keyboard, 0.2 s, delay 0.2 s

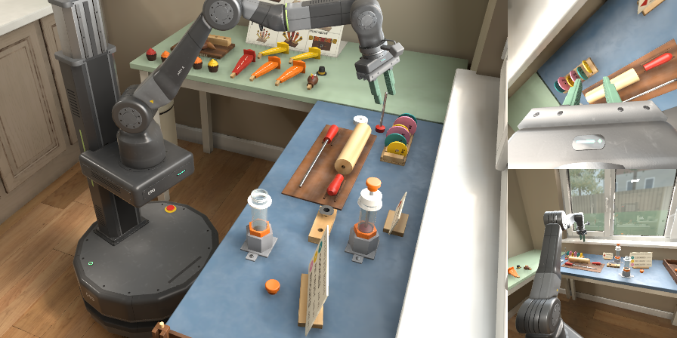R 351 620 1200, 34 94 -5, -77 25 -58, 40. Camera 852, 0 58 81, 100 0 0

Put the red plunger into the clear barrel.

> d15 f6 w44 k4 q12 l2
